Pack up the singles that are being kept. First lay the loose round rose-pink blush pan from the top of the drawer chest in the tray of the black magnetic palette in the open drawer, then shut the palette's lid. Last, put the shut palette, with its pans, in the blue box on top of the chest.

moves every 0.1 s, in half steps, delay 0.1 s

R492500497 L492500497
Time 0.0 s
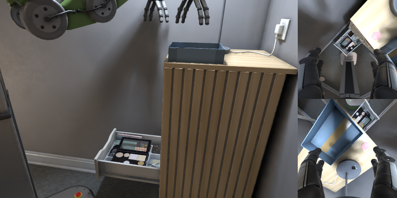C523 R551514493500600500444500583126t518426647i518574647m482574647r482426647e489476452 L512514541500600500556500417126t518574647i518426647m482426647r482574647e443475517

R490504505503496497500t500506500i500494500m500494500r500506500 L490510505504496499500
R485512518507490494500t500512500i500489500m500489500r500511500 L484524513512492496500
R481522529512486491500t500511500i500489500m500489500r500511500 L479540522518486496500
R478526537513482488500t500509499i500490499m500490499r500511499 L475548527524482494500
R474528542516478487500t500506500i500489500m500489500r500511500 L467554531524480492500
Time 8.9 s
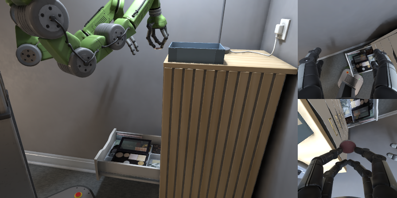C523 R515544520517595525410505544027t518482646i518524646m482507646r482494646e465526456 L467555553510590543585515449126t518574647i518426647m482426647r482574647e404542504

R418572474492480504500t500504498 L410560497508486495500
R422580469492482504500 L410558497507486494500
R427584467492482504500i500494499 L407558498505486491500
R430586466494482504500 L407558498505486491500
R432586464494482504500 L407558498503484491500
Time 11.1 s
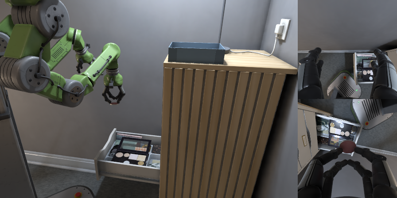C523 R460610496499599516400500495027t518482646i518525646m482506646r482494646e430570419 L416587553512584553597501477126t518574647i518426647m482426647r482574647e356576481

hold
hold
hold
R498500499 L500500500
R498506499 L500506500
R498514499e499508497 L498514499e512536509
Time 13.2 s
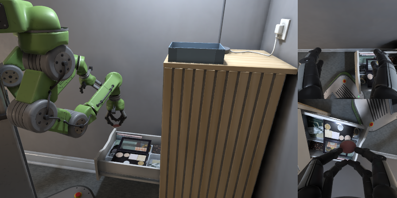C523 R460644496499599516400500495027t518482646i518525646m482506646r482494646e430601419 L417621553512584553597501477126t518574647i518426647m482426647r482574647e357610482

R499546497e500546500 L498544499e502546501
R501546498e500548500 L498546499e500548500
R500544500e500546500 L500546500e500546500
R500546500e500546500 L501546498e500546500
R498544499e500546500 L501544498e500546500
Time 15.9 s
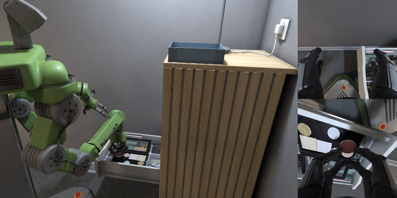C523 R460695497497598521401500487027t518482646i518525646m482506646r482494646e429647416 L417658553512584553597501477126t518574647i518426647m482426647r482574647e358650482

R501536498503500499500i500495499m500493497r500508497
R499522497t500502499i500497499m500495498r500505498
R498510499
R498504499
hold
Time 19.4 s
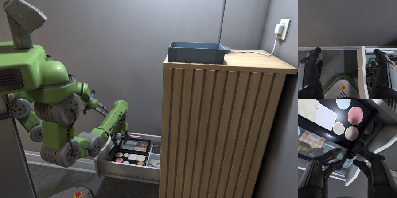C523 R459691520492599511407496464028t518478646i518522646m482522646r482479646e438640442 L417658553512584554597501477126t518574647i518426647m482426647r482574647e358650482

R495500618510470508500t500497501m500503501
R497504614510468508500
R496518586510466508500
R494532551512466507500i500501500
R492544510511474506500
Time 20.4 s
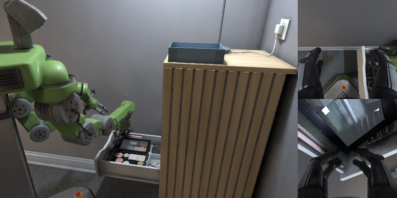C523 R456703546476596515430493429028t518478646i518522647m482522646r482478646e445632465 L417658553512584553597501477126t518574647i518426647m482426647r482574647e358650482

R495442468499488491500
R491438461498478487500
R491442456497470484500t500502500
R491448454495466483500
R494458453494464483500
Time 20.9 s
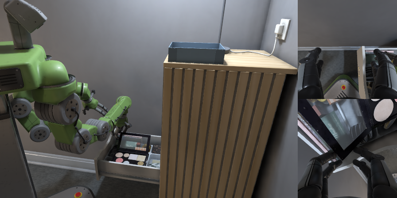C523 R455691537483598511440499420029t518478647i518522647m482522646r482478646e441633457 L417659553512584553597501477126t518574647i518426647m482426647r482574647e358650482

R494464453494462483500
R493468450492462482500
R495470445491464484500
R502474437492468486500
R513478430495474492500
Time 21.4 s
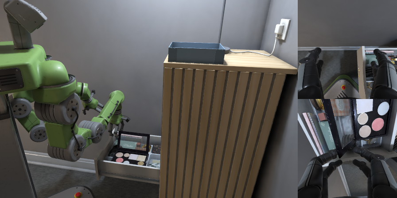C523 R454682525496600503468502405028t518478647i518522647m482522646r482478646e436631449 L417659553512584553597501477126t518574647i518426647m482426647r482574647e358650482

R531488433495484496500
R548500439
R556512446498498499500
R555520450
R548528451
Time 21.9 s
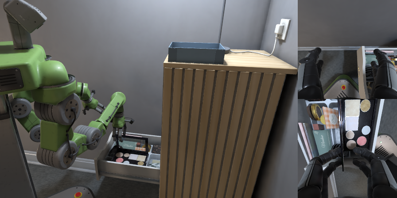C523 R462680509500600500480500402028t518478647i518522647m482522646r482478646e436631438 L417659553512584553597501477126t518574647i518426647m482426647r482574647e358650482

R539534452
R529536455
R522534463
R510522478
hold
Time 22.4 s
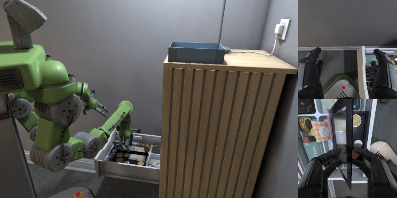C523 R472688497500600500480500402028t518478647i518522647m482522646r482478646e436635430 L417658553512584553597501477126t518574647i518426647m482426647r482574647e358650482

hold
hold
R505508504t500496500i500503500m500503500r500497500
R510516508t500491500i500508500m500509500r500491500
R511520500t500486500i500513500m500514500r500486500
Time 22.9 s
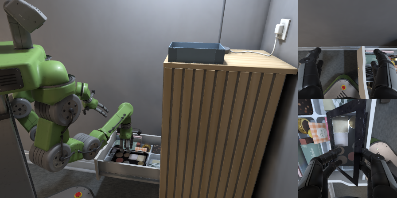C523 R473690497500600500480500402029t518478647i518523647m482522646r482477646e436636430 L417658553512584553597501477126t518574647i518426647m482426647r482574647e358650482

R507520488t500484500i500517500m500517500r500483500
R504522484t500483500i500518500m500518500r500483500
R502522488
R502520501r500493500
R503516514
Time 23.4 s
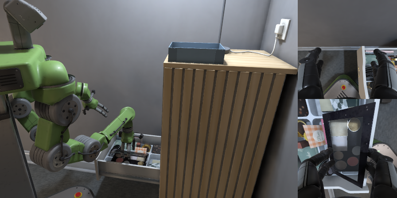C523 R475696495500600500480500402073t518455647i518544647m482544647r482456646e436638429 L417658553512584553597501477126t518574647i518426647m482426647r482574647e358650482

R503512520504500499500
R503508520509500499500
R502508511514500497500
R500506500518500496500
R497510484518500496500i500499500
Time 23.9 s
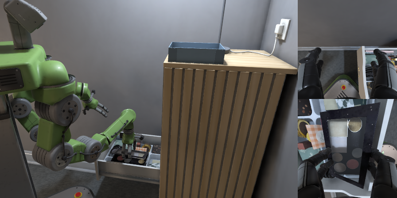C523 R476699499501600505480505402079t518453647i518548647m482547646r482453646e437640430 L417659553512584553597501477126t518574647i518426647m482426647r482574647e358650482

R494510475518500496500
R492506469514500497500
R493500472509500499500
R495494483
R499492491
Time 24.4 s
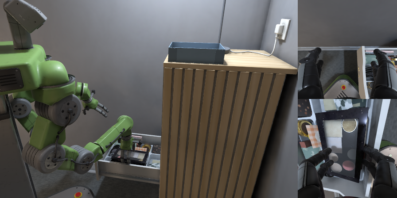C523 R475700494503598519481519404076t518453647i518545647m482546647r482453646e431644418 L417658553512584553597501477126t518574647i518426647m482426647r482574647e358650482

R499480496i500504500
R500468500498500499500m500504500
R498470516489500502500m500502500
R495484532477500504500m500501500
R496496541475500506500i500500499m500499500
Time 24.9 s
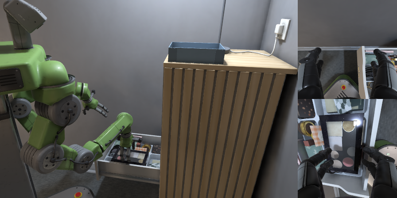C523 R474695494503599516480516403078t518453647i518547647m482548647r482453646e432642420 L417658553512584554597501477126t518574647i518426647m482426647r482574647e358650482

R495500537477500504500
R496500522486500503500
hold
Ri500500501
hold
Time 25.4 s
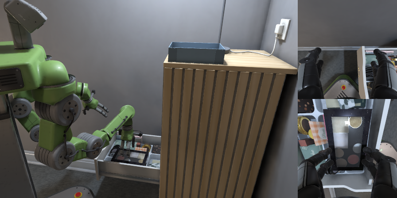C523 R473695501499600500480500402078t518453647i518547646m482547647r482453646e438638433 L417659553512584553597501477126t518574647i518426647m482426647r482574647e358650482

hold
hold
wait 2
R501506498t500494500i500506500m500506500r500494500
R501514498500502500500t500488500i500511500m500512500r500488500
R501518498500504500500t500484500i500516500m500516500r500484500
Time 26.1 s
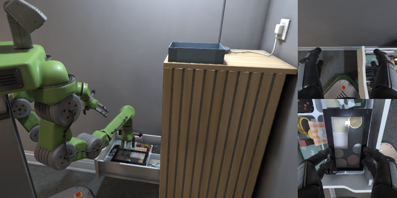C523 R473696501499600500480500402084t518450647i518550647m482550647r482450647e438638433 L417658553512584553597501477126t518574647i518426647m482426647r482574647e358650482

R503516499t500484500i500518499m500518500r500482500
R501518498t500487500i500517499m500516500r500483500
R500522500t500492500
R500524500t500493500i500505500
R498522499t500497499m500501500
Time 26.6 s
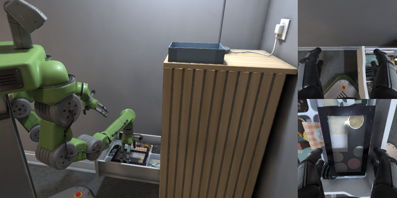C523 R474702501499600500478500402126t518428647i518574646m482573647r482426647e438640433 L417658553512584553597501477126t518574647i518426647m482426647r482574647e358650482

R499520497
R499516497
R501508498
hold
hold
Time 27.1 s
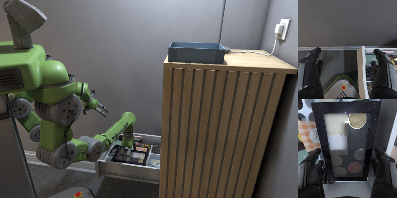C523 R474706501499600500478500402126t518426646i518574647m482574647r482426647e438642433 L417659553512584553597501477126t518574647i518426647m482426647r482574647e358650482

hold
Rt500507501i500495500m500495500r500505500
R498500499
Ri500496500
Rt500499500i500496500m500496500r500504500
Rt500498500i500501500m500501500r500504500
Rt500499500i500499500m500499500r500501500
Rt500508502i500488503m500488503r500511503
Rt500516503i500476504m500476504r500522504
Rt500520503i500469504m500469504r500531504
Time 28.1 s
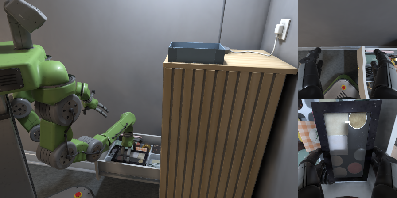C523 R474706501499600500478500402121t518431647i518569647m482569647r482432647e438642433 L417659553512584553597501477126t518574647i518426647m482426647r482574647e358650482

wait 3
R500496500
R500492500 L499492497
R500484500e500468500 L498484499e500486500
R499476497e500470500 L498478499e500478500
R501468498e500458500 L501470498e498470499
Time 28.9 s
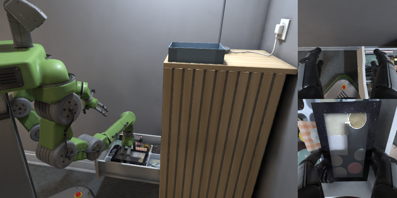C523 R474704501499600500479500402118t518433647i518567647m482567647r482433647e438640433 L417656553512584553597501477126t518574647i518426647m482426647r482574647e358649482

R499464497e500478500 L499466497e500466500
R499452502501502498500e499450502 L500456500e500458500
R498452499e499444502 L498454499e500454500
R500442500e499438502 L499444497e502448501
R499440497e500448500 L499442497e501446503
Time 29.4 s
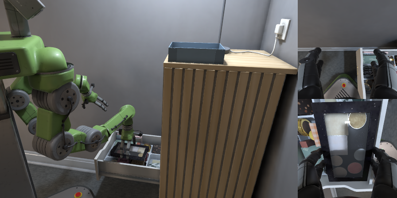C523 R474693501500600500478500403118t518433647i518567647m482567647r482433647e438629433 L417646553512584553597501477126t518574647i518426647m482426647r482574647e358639482

R501438498e500446500 L501438498e505446504
R501442498e500448500 L501444498e503448503
R498450499e501452503 L499450497e500452500
R498452499e499454502 L498454499e498454499
R498452499e500454500 L498454499e500454500
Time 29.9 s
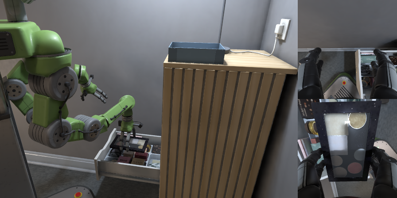C523 R474679501500600500478500403118t518433647i518567647m482567647r482433647e438615433 L417632553512584553597501477126t518574647i518426647m482426647r482574647e359626483

R501450498e500454500 L498454499e500454500
R501452498e502454501 L499452497e500454500
R498454499e500454500 L499454497e500456500
R498452499e499454502 L499454497e502456501
R498454499e500456500 L498456499e500456500
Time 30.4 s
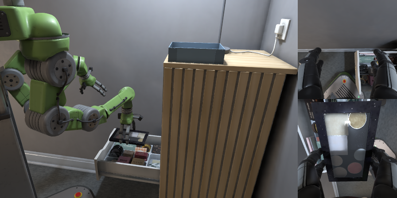C523 R474668501500600500478500403118t518433647i518567647m482567647r482433647e438603433 L417620553512584553597501477126t518574647i518426647m482426647r482574647e359614483

R501454498e500456500 L500456500e500456500
R499454497e500456500 L499454497e500456500
R499452497e500454500 L499454497e500456500
R498450499e501454503 L499452497e500454500
R498454499e501454503 L499454497e500454500
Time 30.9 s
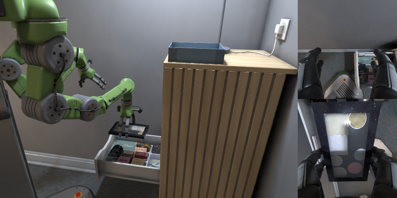C523 R474656501500600500478500403118t518433647i518567647m482567647r482433647e438592433 L417609553512584553597501477126t518574647i518426647m482426647r482574647e359603483

R500452500e501454503 L499452497e502454501
R501454498e502454501 L498456499e500456500
R501450498e500454500 L498454499e502456501
R499454497e500456500 L499456497e500456500
R498454499e500456500 L501454498e500456500
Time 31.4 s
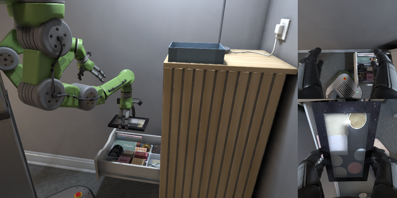C523 R474644501500600500478500403118t518433647i518567647m482567647r482433647e438580433 L417597553512584553597501477126t518574647i518426647m482426647r482574647e359591483

R498454499e499456502 L499454497e500456500
R498456499e500456500 L499456497e500456500
R499456497e500458500 L499458497e500458500
R499456497e500458500 L498458499e500458500
R501452498e502456501 L498454499e502458501
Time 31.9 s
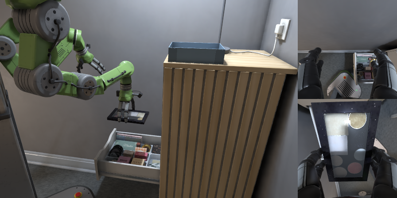C523 R474634501500600500478500403118t518433647i518567647m482567647r482433647e438569433 L417586553512584553597501477126t518574647i518426647m482426647r482574647e359580483

R500454500e501456503 L499456497e500456500
R498456499e501458503 L499458497e500458500
R499458497e500460500 L499458497e500460500
R499456497e500458500 L499456497e502460501
R499456497e500458500 L499458497e500458500
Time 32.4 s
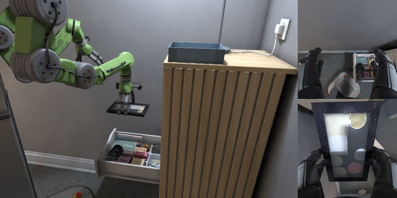C523 R474623501500600500478500403118t518433647i518567647m482567647r482433647e438558433 L417575553512584553597501477126t518574647i518426647m482426647r482574647e359569483

R498456499e500458500 L499458497e500458500
R499458497e502460501 L499460497e500460500
R499464497e501462503 L499464497e498462499
R499470497e501466503 L498472499e497466497
R498478499e501474503 L498480499e497476497
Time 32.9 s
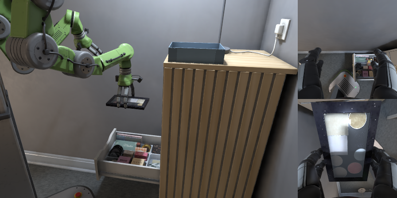C523 R474613501500600500478500403118t518433647i518567647m482567647r482433647e438548433 L417566553512584553597501477126t518574647i518426647m482426647r482574647e358558483

R500484500e501486503 L499488497e499486497
L499492497
hold
hold
R500490500
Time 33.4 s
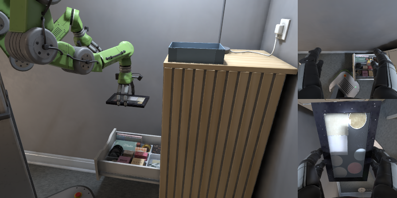C523 R474611501500600500478500403118t518433647i518567647m482567647r482433647e438545433 L417564553512584553597501477126t518574647i518426647m482426647r482574647e358555482

R507466505
R517438513
R525412518500498500500
R530398522
R532390524501498498500
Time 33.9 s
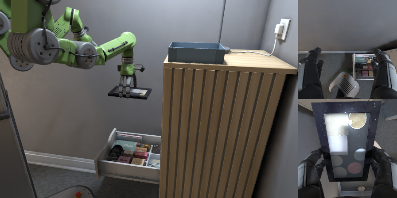C523 R478598504500600500479500402118t518433647i518567647m482567647r482433647e440540436 L417564553512584553597501477126t518574647i518426647m482426647r482574647e358555482

R532388524
R530390522
R532390522
R530392524
R532390524499498497500
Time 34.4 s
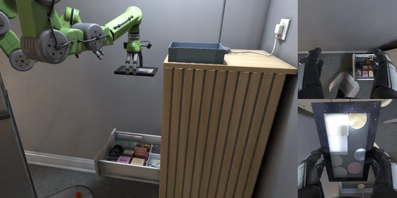C523 R486570511500600500479501402118t518433647i518567647m482567647r482433647e446526445 L417563553512584553597501477126t518574647i518426647m482426647r482574647e358555482

R532390524
R532390522501498498500
R531392520e530428534
R532392518501498496500e528436534
R537396509503500491500e523444525
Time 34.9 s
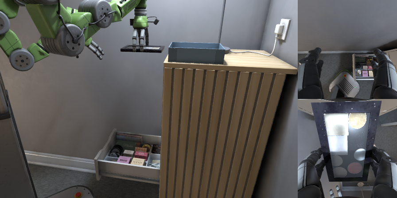C523 R495543517501600500480500402118t518433647i518567647m482567647r482433647e454506454 L417563553512584554597501477126t518574647i518426647m482426647r482574647e358555482

R544408495505500487500 Le505506504
R559436466504500489500
R575466440
R585486425e541494470
R587492421499500502500e546498472
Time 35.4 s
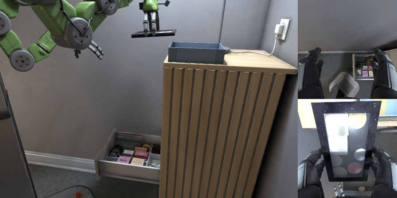C523 R510527511508600503481504402118t518433647i518567647m482567647r482433647e460495455 L417564553512584553597501477126t518574647i518426647m482426647r482574647e358555482

R587494421499500504500
R585494425499500504500
R583494424499500504500
R583494426499500504500e555486478
R583492424497500503500e559486479
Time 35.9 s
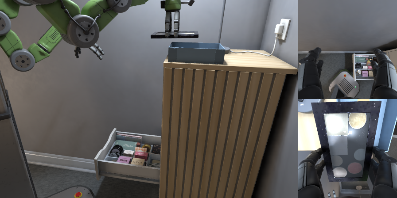C523 R533526491504600502481502402118t518433647i518567647m482567647r482433647e472493447 L417563553512584553597501477126t518574647i518426647m482426647r482574647e358555482

R581496425497500503500
R570502436
R555512450499500502500
R530518471
R509522488
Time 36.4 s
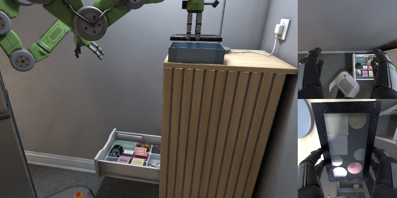C523 R551528475500600500481500402118t518433647i518567647m482567647r482433647e485490442 L417563553512584554597501477126t518574647i518426647m482426647r482574647e358555482

R496514501
hold
hold
hold
hold
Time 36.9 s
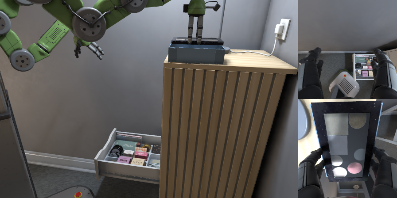C523 R552530475501600500481500402118t518433647i518567647m482567647r482433647e486493441 L417563553512584553597501477126t518574647i518426647m482426647r482574647e358555482

hold
hold
R494496498i500470504m500470504r500528504
hold
hold
hold
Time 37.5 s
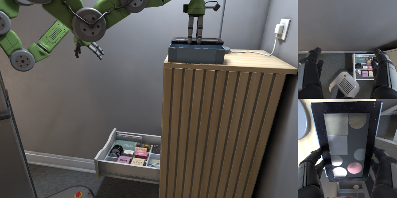C523 R551530475501600500481500402118t518433647i518567647m482567647r482433647e486493441 L417563553512584554597501477126t518574647i518426647m482426647r482574647e358555482

hold
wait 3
R498512499
R497528501
R497544501
R498548499
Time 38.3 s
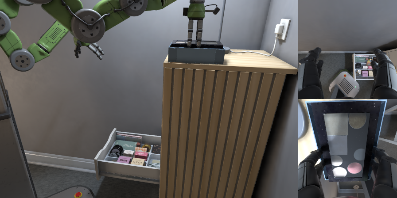C523 R552535475501600500481500402118t518433647i518567647m482567647r482433647e486496441 L417563553512584553597501477126t518574647i518426647m482426647r482574647e358555482

R496550499
R496546499
R496534499
R496522499
hold
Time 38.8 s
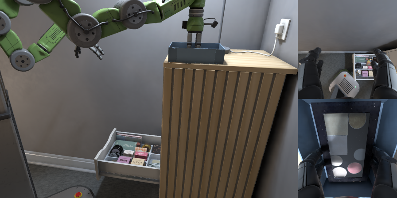C523 R552546475501600500481500402118t518433647i518567647m482567647r482433647e485506441 L417563553512584553597501477126t518574647i518426647m482426647r482574647e358555482

R498500499
hold
hold
R496498499t500514503i500478504m500478504r500522504
Rt500505501i500493502m500493502r500507502
Rt500499500i500501500m500501500r500499500
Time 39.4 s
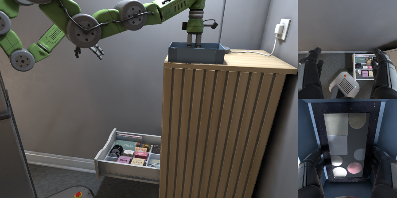C523 R552548475501600500481500402118t518433647i518567647m482567647r482433647e485507441 L417563553512584553597501477126t518574647i518426647m482426647r482574647e358555482

Rt500499500i500501500m500501500r500499500
Rt500498500i500501500m500501500r500498500
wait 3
Rm500501500
R496494499
R496488499
R498480499m500501500
R499474497
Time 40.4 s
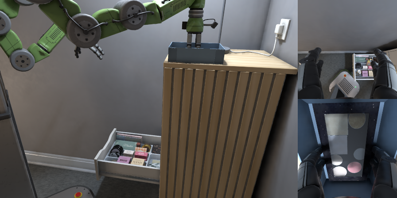C523 R552546475501600500481500402123t518430647i518569647m482569647r482430647e485506441 L417563553512584553597501477126t518574647i518426647m482426647r482574647e358555482

Ri500501501
R496492499
Rr500501500
Ri500500499
R498496499t500502499i500501498m500500499
R498478499i500499498m500498499r500502499
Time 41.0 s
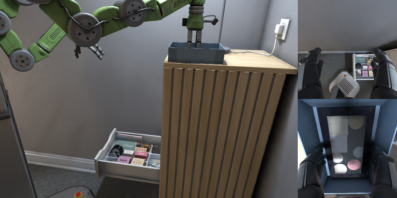C523 R552544475501600500481500402123t518430647i518569648m482569648r482431647e486504441 L417563553512584554597501477126t518574647i518426647m482426647r482574647e358555482

R496458499t500501500i500501500m500500499r500501500
R496438499t500508502i500489503m500489503r500512503
R494430498501500498500t500516503i500477504m500478504r500523503
R489426494505500491500t500518502i500472503m500473503r500527502
R484428492508500484500t500494498i500507498m500506498r500493498
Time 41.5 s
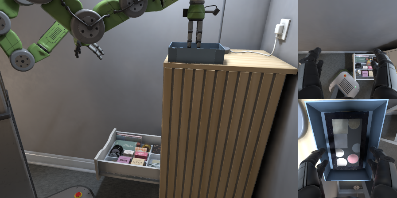C523 R552533475502600500481500402104t518440649i518560649m482559649r482442649e486495441 L417563553512584554597501477126t518574647i518426647m482426647r482574647e358555482

R483438489509500480500t500486497i500517496m500517496r500481497
R484454492508500484500
R489476494505500491500m500509498
Ri500503499
R500500500
